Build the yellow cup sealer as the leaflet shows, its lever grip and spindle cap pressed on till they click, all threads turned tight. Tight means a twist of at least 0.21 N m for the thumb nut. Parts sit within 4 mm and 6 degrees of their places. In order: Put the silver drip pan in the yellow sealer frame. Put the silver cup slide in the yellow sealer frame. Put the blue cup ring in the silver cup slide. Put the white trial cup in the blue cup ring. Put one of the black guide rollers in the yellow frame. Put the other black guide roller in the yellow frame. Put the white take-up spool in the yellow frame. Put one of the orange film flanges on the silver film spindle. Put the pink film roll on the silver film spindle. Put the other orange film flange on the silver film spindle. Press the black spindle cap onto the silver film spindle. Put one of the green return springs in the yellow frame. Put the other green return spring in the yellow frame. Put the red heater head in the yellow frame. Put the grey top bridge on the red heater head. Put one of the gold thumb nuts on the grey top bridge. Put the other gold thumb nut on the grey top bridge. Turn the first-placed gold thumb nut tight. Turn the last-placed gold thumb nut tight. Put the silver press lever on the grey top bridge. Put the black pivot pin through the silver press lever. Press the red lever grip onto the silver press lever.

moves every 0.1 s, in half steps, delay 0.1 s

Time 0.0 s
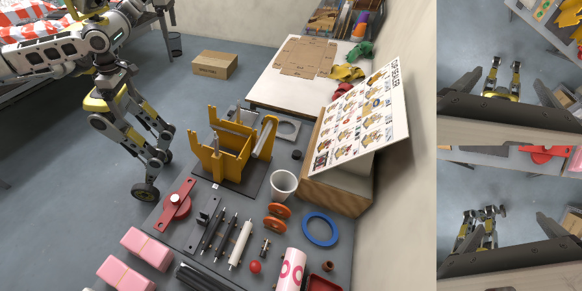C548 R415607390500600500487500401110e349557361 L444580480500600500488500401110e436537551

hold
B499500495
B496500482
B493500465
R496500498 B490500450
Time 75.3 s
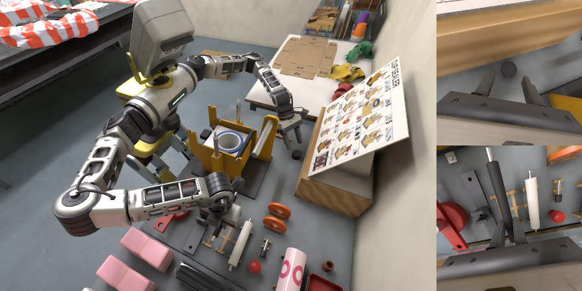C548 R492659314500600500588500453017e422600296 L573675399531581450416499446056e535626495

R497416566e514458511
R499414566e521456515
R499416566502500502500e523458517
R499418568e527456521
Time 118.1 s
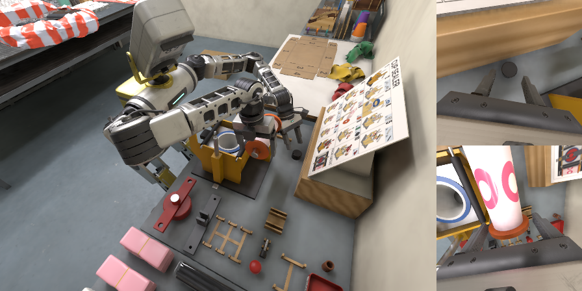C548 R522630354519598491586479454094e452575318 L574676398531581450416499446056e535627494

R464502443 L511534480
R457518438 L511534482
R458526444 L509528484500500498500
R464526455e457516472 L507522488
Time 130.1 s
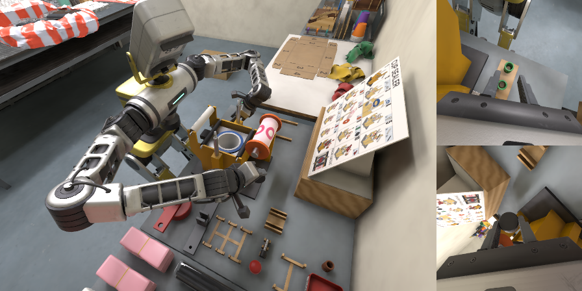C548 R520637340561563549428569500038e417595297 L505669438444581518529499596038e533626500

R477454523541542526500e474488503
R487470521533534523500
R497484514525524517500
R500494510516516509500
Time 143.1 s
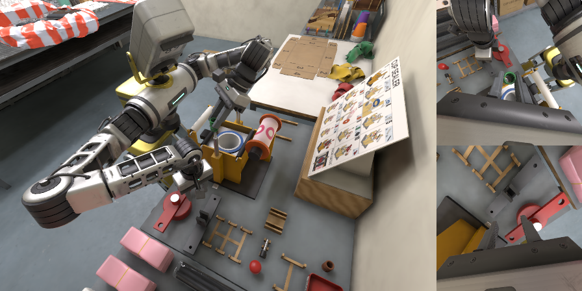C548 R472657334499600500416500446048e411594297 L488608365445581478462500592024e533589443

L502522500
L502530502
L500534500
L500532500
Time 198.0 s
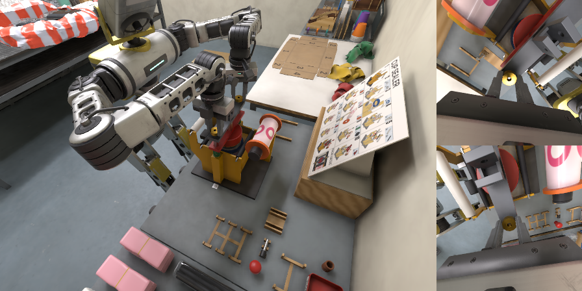C548 R489617366500600500572500430027e440569314 L511617408500600500402500520027e526575477

R500504498500620500500 L498504500502622500500
R500504498500620500500 L498504502502622500500e502512500
R500504498500622500500 L498504500500620500500
R498504498500622500500e494482502 L498504500502620500500
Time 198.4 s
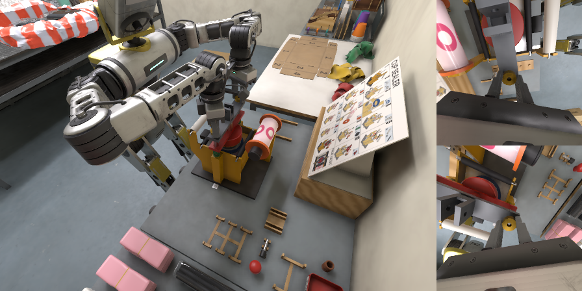C548 R489617366500600500492500400027e439566314 L511617408500600500454500589027e527578477

R498504498500622500500 L498504500502622500500e500498500
R498504498500620500500 L498504500500622500500e498486504
R498504498500620500500 L500504500500620500500
R498504498500622500500 L500504500500620500500
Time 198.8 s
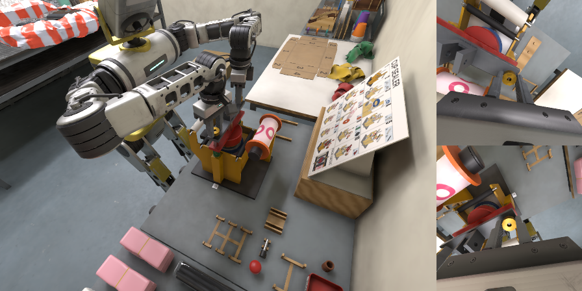C548 R489617365500600500425500434027e438563315 L511617408500600500529500596027e527577477

R498504498500622500500e494480504 L500504500500622500500e500508498
R498504500500618500500 L500504500500618500500
R498504500500602500500 L500504500500602500500
R498504500500580500500 L500504500500580500500
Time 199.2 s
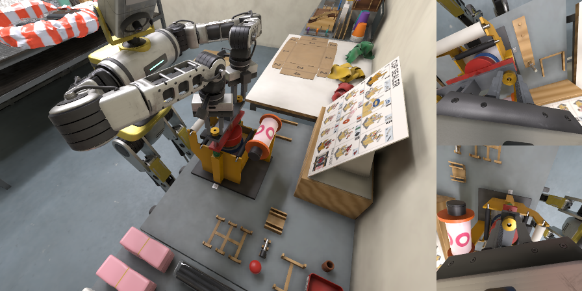C548 R489617365500600500403500522027e437558316 L511617408500600500594500533027e527579476

R498504500500546500500 L500504500500546500500
Re498492502
hold
L500504500500500500500
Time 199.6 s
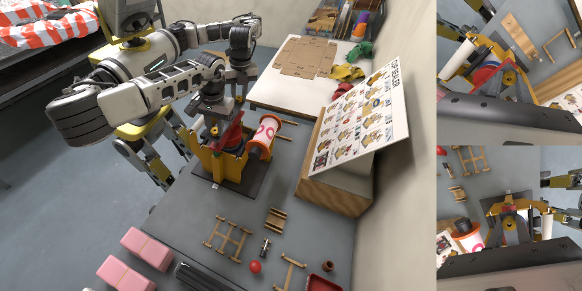C548 R489617365500600500409500542027e436557316 L511617408500600500599500513027e527580476

hold
R498504500500500500512 L500504500500500500512
hold
hold
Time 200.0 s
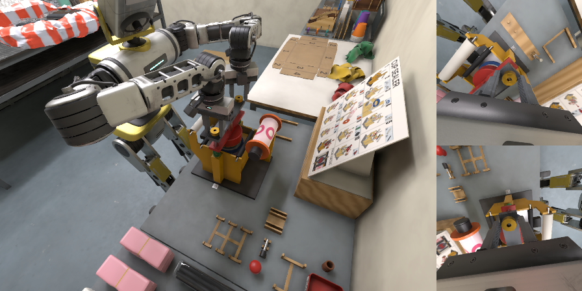C548 R489618365500600500409500542039e436557316 L511618408500600500599500513039e527580476

hold
R500500500500492500500 L500500500500492500500
R502500500500456500500 L500500500500454500500
R502500498500414500500 L500500500500414500500e498486500
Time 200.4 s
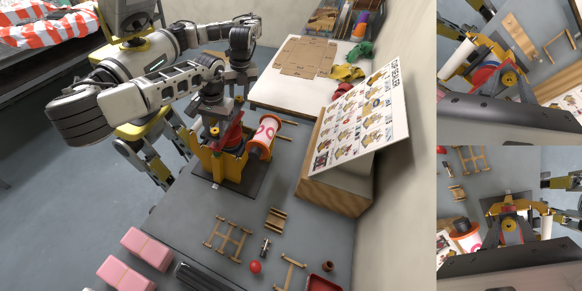C548 R489618366500600500405500530039e437558316 L511618408500600500596500526039e527580476

R500500498500390500500 L500498500500392500500
R500500500500384500500e504516496 L500498500500384500500
R500500500500380500500 L500500500500380500500
R502500500500380500500 L500502502500378500500
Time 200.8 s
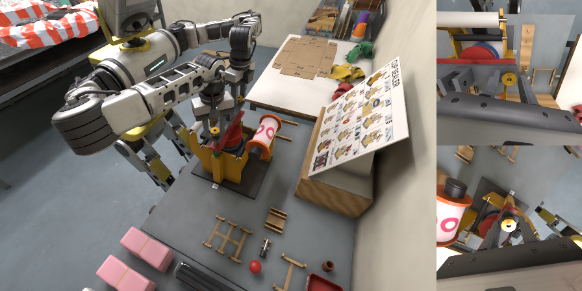C548 R489618365500600500414500449039e437562315 L511618408500600500546500589039e527577477

R502500500500380500500 L498500500500380500500e498486504
R500500500500380500500e506512500 L500498500500380500500
R500500500500380500500 L500498500500380500500
R500498500500380500500 L500500500500380500500
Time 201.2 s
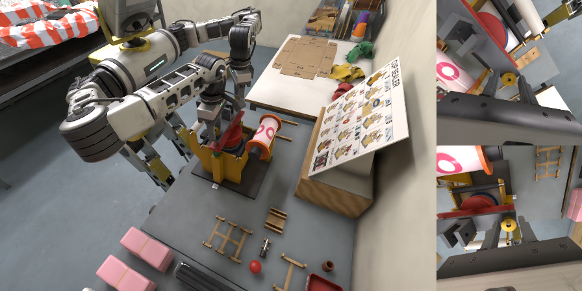C548 R489618365500600500484500401039e438565314 L511618408500600500460500592039e526575478

R500500500500380500500 L500500500500380500500
R500500502500378500500e504512500 L500500500500380500500e498484502
R500500502500378500500 L500500500500380500500
R500500502500380500500 L500500500500378500500
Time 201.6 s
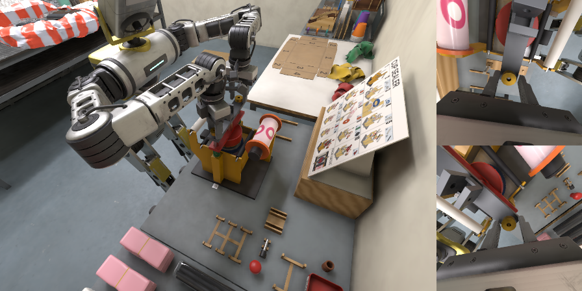C548 R489617365500600500567500426039e439569314 L511618408500600500404500528039e526572478

R500500500500380500500e504512500 L500500500500378502500e496484502
R500500500500380500500 L500500500500380500500
R500498500500380500500 L500498500500380500500
R500500500500380500500e502512500 L498500500500380500500e496480498
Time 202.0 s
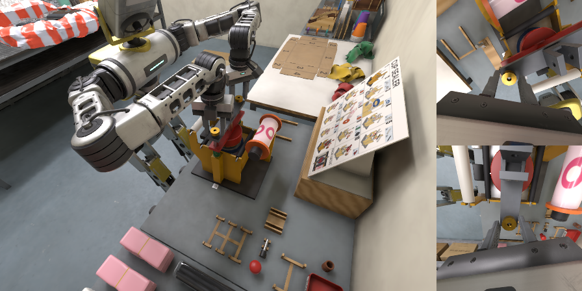C548 R489617366500600500600500504039e440572314 L511617408500600500418500443039e525569478

R500500500500380500500 L500500500500380500500
R498500500500382500500 L500500500500382500500
R500500500500390500500 L500500500500390500500
R500500500500406500500e502508500 L500500498500408500500
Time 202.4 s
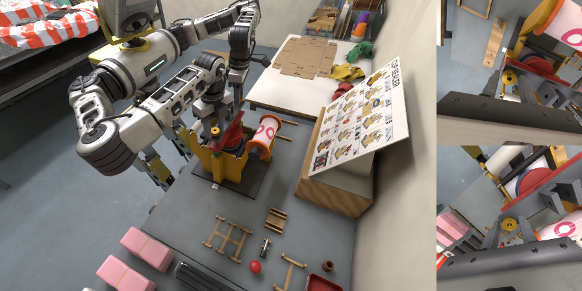C548 R489617365500600500563500578039e441575313 L511618408500600501489501401039e524565478

R500500500500444500500 L500500498500444500500
R500500500500480500493 L500500500500480500493
hold
L500500500500500500493
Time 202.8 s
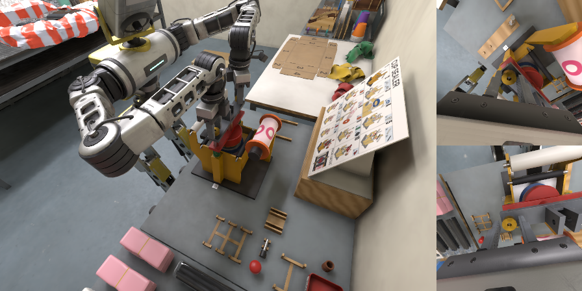C548 R489617366500600500541500591039e441575313 L511617408500600501514501401032e524565478

hold
L500500500500500500493
R500500500500500500493
hold
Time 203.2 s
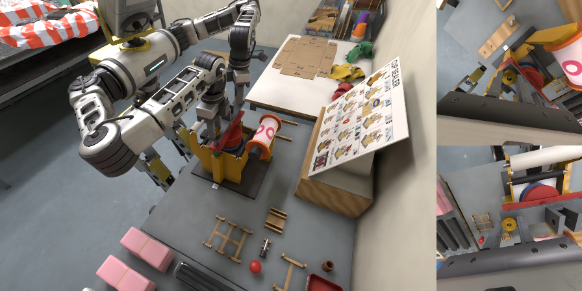C548 R489617366500600500542500591027e441575313 L511617408500600501514501401027e524565478

R500500500500500500493 L500500500500500500504
hold
hold
R500500500500508500504 L500500500500508500500
R500500500500544500500 L500500500500544500500e500500500
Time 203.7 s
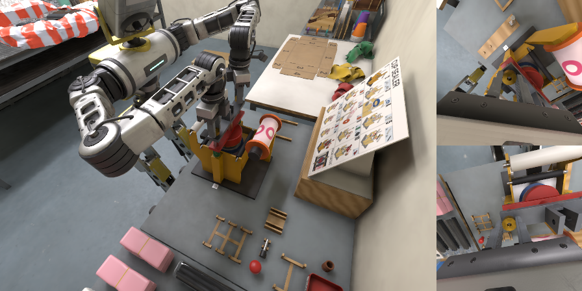C548 R489617366500600500542500591027e441575313 L511617408500600501513501401027e524565478

R500500500500584500500 L500500500500586500500
R500500500500608500500e496486500 L500500500500610500500
R500500500500618500500 L500500500500618500500
R500500500500620500500 L500500500500620500500
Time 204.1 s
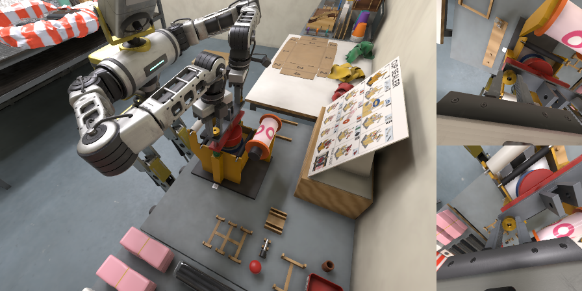C548 R489617366500600500587500549027e441573313 L511617408500600501452501412027e525567478

R500500500500620500500e496484502 L500500500500620500500e504514500
R500500500498620500500 L500500498500620500500
R500500498498622500500 L500500498500620502500
R500500498500622500500e496484502 L498500498500620502500e504514498
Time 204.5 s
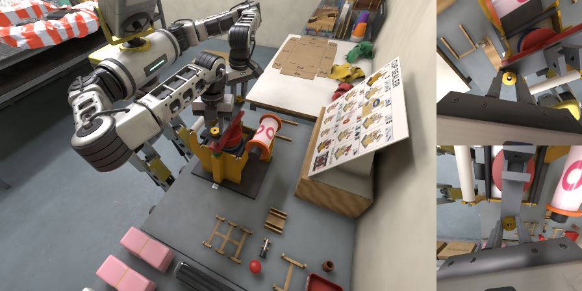C548 R489617366500600500593500464027e440570314 L511618408500600500402500481027e526571478

R500500498500620500500 L498500498500620500500
R500500498498620500500 L498500498500622502500
R500500498498620500500e496482502 L498500500500622502500e502512498
R500500498498620500500 L498500500500620500500
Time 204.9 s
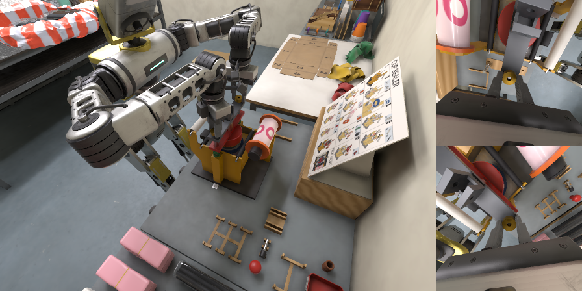C548 R489617366500600500531500405027e439567314 L511618408500600500423500564027e526574478

R500500498498620500500 L496500500500620500500
R500500498498622500500e494482502 L496500500502622502500
R500500498498622500500 L496500500502622500500e502510498
R498500498498620500500 L496500500500620500500
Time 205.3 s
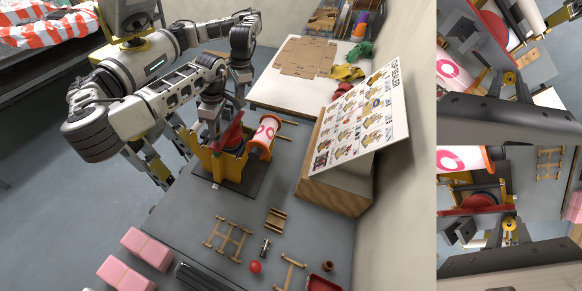C548 R489617366500600500446500416027e438563315 L511618408500600500500500600027e526577477

R498500498498620500500 L496500500502620502500
R498500498498620502500e494478506 L496500502502622500500e502508496
R498500498500618502500 L498500502500620500500
R498500498500610500500 L498500502502610500500
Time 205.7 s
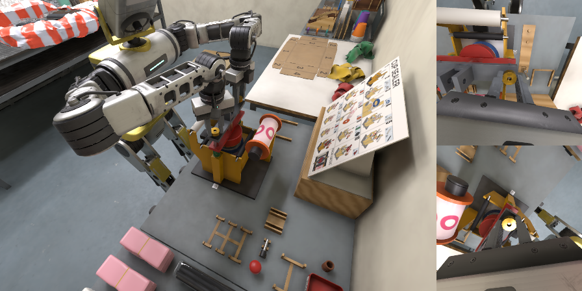C548 R489617366500600501401500488027e437559316 L511618408500600500577500563027e527579476

R498500498498594502500 L498500502502592500500
R498500498498556502500 L498500502502556500500
L498500502502522500500
R498500498500504500500
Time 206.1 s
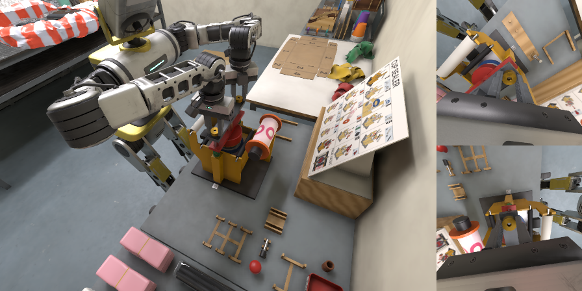C548 R489617366500600500409500541027e436558316 L511618408500600500599500514027e527581476

hold
hold
R498500498500498502512 L498500502502498500512
hold
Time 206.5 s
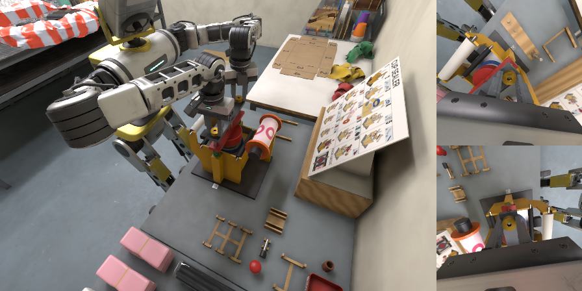C548 R489618366500600501409500542027e436558316 L511618408500600500599500513030e527581476

hold
L500500500500500500500
R500500502500492500500 L502500500500494500500
R500500500500456500500e502500500 L500500500500456500500e498488504
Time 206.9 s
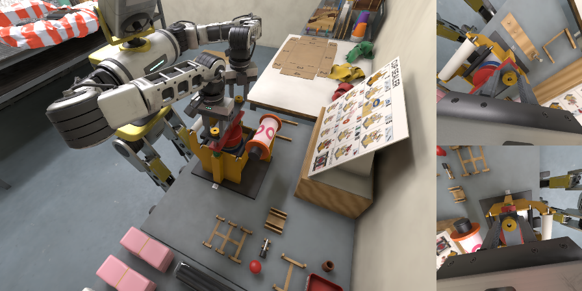C548 R489618365499600501409499541039e436558316 L511618408500600500599500514039e527580476

R500500500500414500500 L500500500500414500500e496464508
R500500500500390500500 L500500502500390500500
R502500500500384500500 L500500502500384500500e496476508
R502500500500382500500 L500500500500380500500
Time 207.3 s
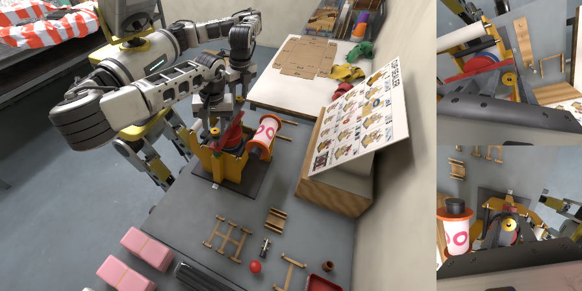C548 R489617365499600500402499480039e437561315 L511618408500600500572500570039e526575477

R500500500500380500500e504516496 L500498500500380500500
R500500500500378500500 L500500500500380500500
R500500500500380500500 L500500500500380500500
R500502500500380500500e504516498 L500500500500380500500e496482502
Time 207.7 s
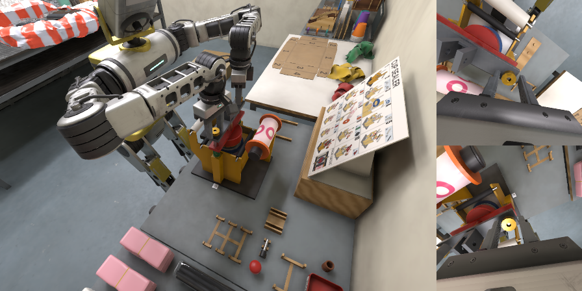C548 R489617365499600500454499411039e439565314 L511618408500600500492500600039e526572478

R502500500500380500500 L500500500500380500500
R500500500500380500500 L500500500500380500500
R500500500500380500500e504514498 L500500500500380500500e496484502
R500500500500380500500 L500500500500378500500
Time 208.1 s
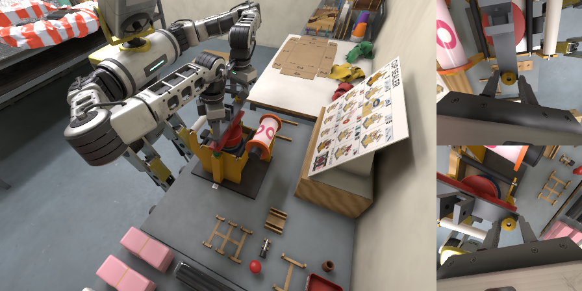C548 R489618365500600500538500408039e439568314 L511618408500600500418500558039e525569479

R500500502500380500500 L498498500500378500500
R500500502500378500500e506512500 L500500500500380500500e494480500
R500500500500378500500 L500500498500380500500
R500500500500380500500 L500500500500380500500
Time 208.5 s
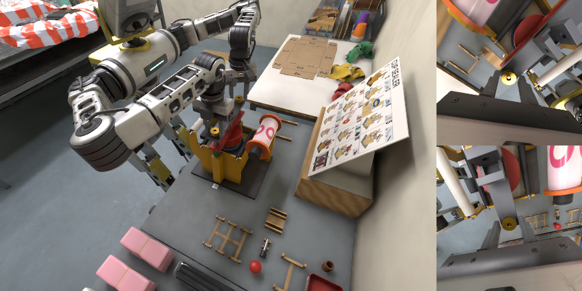C548 R489617365500600500596500472039e440571313 L511618408500600500404500473039e524565479

R500502500500380500500e504514500 L500500500500380500500
R500500502500380500500 L500500500500380500500
R498500500500382500500 L500500500500382500500
R500500500500390500500e502508500 L500500500500390500500
